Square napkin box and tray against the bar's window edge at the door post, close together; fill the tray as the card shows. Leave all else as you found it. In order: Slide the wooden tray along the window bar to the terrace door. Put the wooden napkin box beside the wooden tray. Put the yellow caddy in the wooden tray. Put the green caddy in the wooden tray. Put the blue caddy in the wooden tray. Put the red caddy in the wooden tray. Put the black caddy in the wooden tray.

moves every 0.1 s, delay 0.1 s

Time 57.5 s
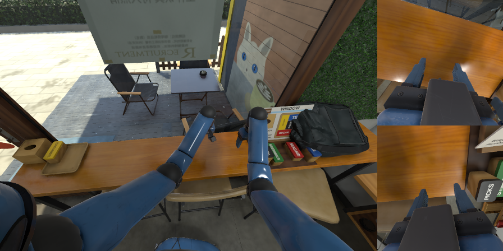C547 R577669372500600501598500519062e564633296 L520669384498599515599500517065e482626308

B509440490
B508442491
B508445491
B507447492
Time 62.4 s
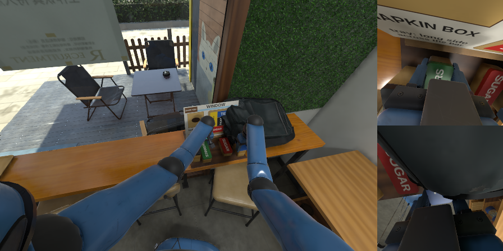C547 R579684375500600500598500521048e566633297 L522690389497599515598500519054e484622311

R506496471501500500500 L500469499
R507494462503500500500 L500458499
R507486465505500499500 L498452498
R504472479508500498500 L495452498500502501500
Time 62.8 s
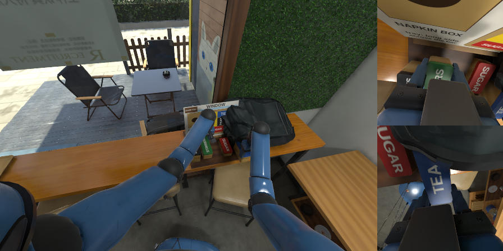C547 R582682362500600503598499521048e565641286 L522675389498599515598500519054e483623310

R501460490512500497500 L486462499500506501500
R499454493515500496500 L474477499500511500500
R497460494514503498500 L465490498499514500500
R495473496510509502500 L461497497499515500500
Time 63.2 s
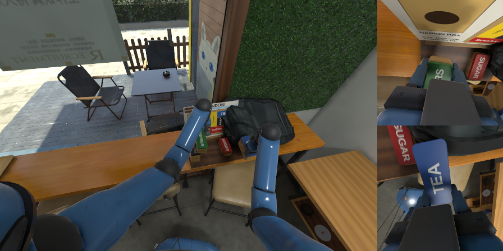C547 R582665357505597523598490519048e564646276 L513662388499599516600500507054e480624311

R496485500505516506500 L466501497500513500500
R496495504503523510500 L477505498500509500500
R496499507501527512500 L489506499499505501500
R497499509500528513500
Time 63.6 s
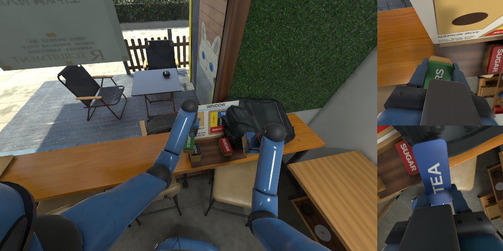C547 R581659357502596529600501491048e565647275 L501663387502599515599500490054e473630308

R497497509500529513500 L500500500
R496497509499530513500
R495495509499530511500 L499499499
R495495510499531509500
